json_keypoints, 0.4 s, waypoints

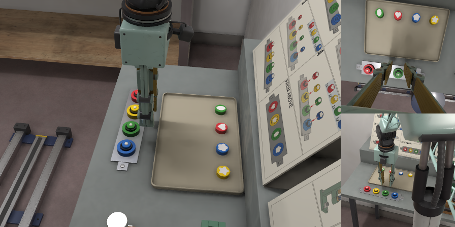R 664 536 74, 0 0 -100, 0 -100 0, 41. Camera 756 -47 635, -5 72 -70, 99 10 3
{"arm": {"points": [664.6, 536.3, 193.7, 664.1, 566.4, 73.7, 664.3, 505.8, 73.8]}}

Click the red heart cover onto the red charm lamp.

{"arm": {"points": [827.6, 558.8, 181.6, 827.0, 589.3, 61.7, 828.4, 528.7, 61.6]}}
